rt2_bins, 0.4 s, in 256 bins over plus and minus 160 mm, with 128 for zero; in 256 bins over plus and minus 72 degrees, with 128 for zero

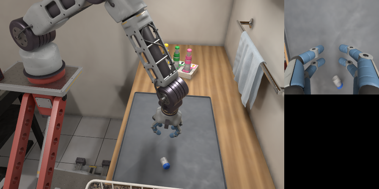R 64 -555 77, 28 6 -96, -2 -100 -7, 35, tips 19 -25 146, 18 26 147, -18 25 147, -18 -25 146. Base. Camera -582 -596 739, 78 17 -60, 20 -98 -1

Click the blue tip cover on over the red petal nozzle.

0 52 117 115 122 149 171 184 128 128 128 128 128 128 128 128 128 128 128 128 128 128 128
